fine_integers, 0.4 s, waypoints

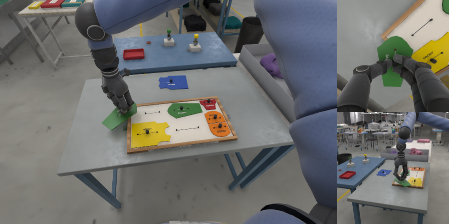R 635 120 88, 1 1 -100, -70 -72 -1, 0, tips 0 -12 176, 15 10 178, -15 10 178. Base. Camera 134 -14 605, 65 -10 -76, -15 -99 0
63516,11973,8814,-28997,11788,-65,7,0,-1221,17626,1517,1030,17768,-1517,1041,17782,0,0,0

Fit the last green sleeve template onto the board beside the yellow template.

64667,2955,8855,-25486,18294,3,0,0,-659,17398,1517,617,17593,-1517,740,17654,1,3,3
